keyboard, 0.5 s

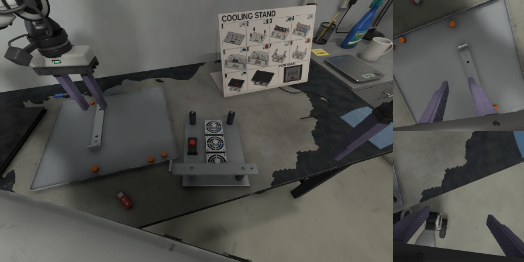R 366 301 162, 0 100 0, 97 0 -25, 128. L -311 343 372, 1 100 0, -100 1 -6, 44. Base. Head 15 52. Camera 469, 0 78 62, 100 0 0

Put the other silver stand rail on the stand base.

L> a43 f59 w19 q11
